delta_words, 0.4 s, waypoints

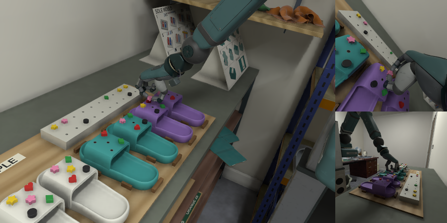R 13 422 792, 5 99 14, -88 -3 48, 5, tips 18 32 107, 18 60 108, 6 44 67. Base. Camera 518, 8 50 86, 99 -16 0

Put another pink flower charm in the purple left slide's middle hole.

R right 14 down 3 near 1 tipright 1 close 3t499502499i501497499m500500500 B500500500
